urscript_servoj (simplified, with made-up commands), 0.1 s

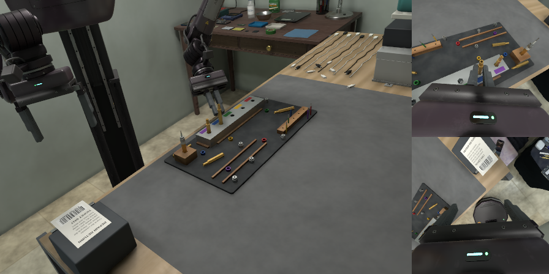R joints 10 -4 -24 113 2 -114 32, 460 -53 221, 16 7 -99, -16 -98 -10, 110. L joints 29 83 -119 121 57 -26 -118, 306 341 76, 77 1 -64, 1 -100 0, 10. Torso joints 834. Base. Camera 1133 91 539, -82 20 -54, 31 94 -13
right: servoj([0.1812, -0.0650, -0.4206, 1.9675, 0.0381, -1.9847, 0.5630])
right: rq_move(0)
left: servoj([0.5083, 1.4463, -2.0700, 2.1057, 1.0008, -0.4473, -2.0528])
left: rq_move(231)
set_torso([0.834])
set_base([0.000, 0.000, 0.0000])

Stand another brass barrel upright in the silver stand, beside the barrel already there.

left: servoj([0.5029, 1.4311, -2.0693, 2.0875, 1.0055, -0.4479, -2.0459])
left: rq_move(254)
set_base([0.000, 0.000, -0.0003])
